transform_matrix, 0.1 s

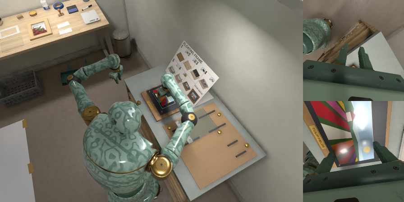R 550 30 86, -1 1 -100, 90 -44 -2, 99. L 452 392 125, 1 -1 -100, 98 18 1, 28. Base. Camera -97 -354 1201, 43 34 -84, 60 -80 -2
right matrix: 0.443 0.896 -0.015 0.550 0.897 -0.443 0.006 0.030 -0.001 -0.016 -1.000 0.086; gripper: 0.099
left matrix: -0.176 0.984 0.007 0.452 0.984 0.176 -0.007 0.392 -0.008 0.006 -1.000 0.125; gripper: 0.028
base: 0.000 0.000 0.000

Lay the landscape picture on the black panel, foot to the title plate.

right matrix: 0.448 0.894 -0.016 0.554 0.894 -0.448 0.006 0.027 -0.002 -0.017 -1.000 0.068; gripper: 0.095
left matrix: -0.176 0.984 0.007 0.452 0.984 0.176 -0.006 0.391 -0.008 0.006 -1.000 0.125
